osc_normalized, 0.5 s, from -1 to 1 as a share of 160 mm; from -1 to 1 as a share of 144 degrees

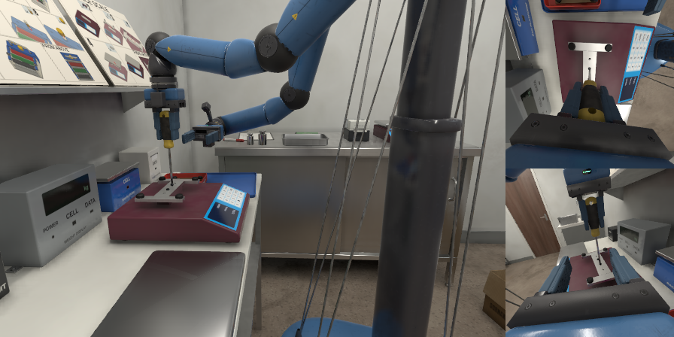R 473 -252 211, 41 91 -6, 91 -41 0, 70. L 548 -132 243, 0 0 -100, -92 38 0, 31. Base. Camera 463 740 363, -16 -96 -25, -99 17 -1

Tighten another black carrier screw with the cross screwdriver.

[0.000, 0.000, 0.000, 0.000, 0.000, 0.000, -0.48, 0.006, 0.001, -0.046, -0.002, 0.000, -0.245, 1.00, 0.000, 0.000, 0.000]
